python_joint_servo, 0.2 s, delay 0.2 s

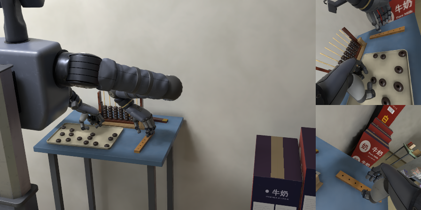R joints 62 44 -92 109 -134 111 -21, 445 -279 906, 7 -2 -100, -1 -100 2, 33, tips 15 23 124, 21 71 126, 4 71 125, -12 72 122, -27 74 109. L joints 65 26 -102 107 30 -50 55, 437 -31 885, 0 0 -100, -69 73 0, 15, tips 18 -26 106, 17 -68 108, 7 -43 74, -10 -40 66, -21 -39 59. Torso joints 797. Camera -1049 -842 1707, 87 29 -39, 31 -95 -2
right.servo_j([1.080, 0.773, -1.608, 1.899, -2.333, 1.937, -0.368])
right.gripper.move(0.033)
right.move_thumb(0.015, 0.023, 0.124)
right.move_index(0.021, 0.071, 0.126)
right.move_middle(0.004, 0.071, 0.125)
right.move_ring(-0.012, 0.072, 0.122)
right.move_little(-0.027, 0.074, 0.109)
left.servo_j([1.126, 0.458, -1.772, 1.872, 0.531, -0.880, 0.951])
left.gripper.move(0.015)
left.move_thumb(0.018, -0.026, 0.106)
left.move_index(0.017, -0.068, 0.108)
left.move_middle(0.007, -0.043, 0.074)
left.move_ring(-0.010, -0.040, 0.066)
left.move_little(-0.021, -0.039, 0.059)
torso.move(0.797)

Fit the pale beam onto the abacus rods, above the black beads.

right.servo_j([1.125, 0.742, -1.732, 1.840, -2.312, 1.843, -0.320])
right.move_thumb(0.015, 0.022, 0.124)
left.move_thumb(0.018, -0.026, 0.107)
left.move_index(0.018, -0.068, 0.108)
